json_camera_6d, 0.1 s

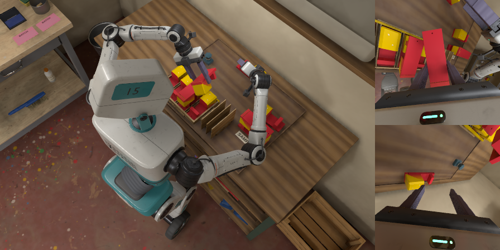R 286 -279 1553, -8 -39 92, -74 -59 -32, 83. L 69 -200 1469, 45 69 57, 81 -5 -58, 55. Base. Camera 1458, -2 -44 -90
{"right": {"position": [0.286, -0.279, 1.553], "rotation": [-0.662, 0.709, 0.242, -0.745, -0.588, -0.315], "gripper": 0.083}, "left": {"position": [0.069, -0.200, 1.469], "rotation": [0.368, -0.724, 0.584, 0.814, -0.053, -0.578], "gripper": 0.055}, "base": [0.000, 0.000, 0.000]}

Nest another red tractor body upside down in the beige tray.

{"right": {"position": [0.305, -0.283, 1.572], "rotation": [-0.655, 0.718, 0.236, -0.755, -0.634, -0.166], "gripper": 0.083}, "left": {"position": [0.064, -0.184, 1.469], "rotation": [0.431, -0.763, 0.482, 0.811, 0.094, -0.577], "gripper": 0.045}, "base": [0.000, 0.000, 0.000]}
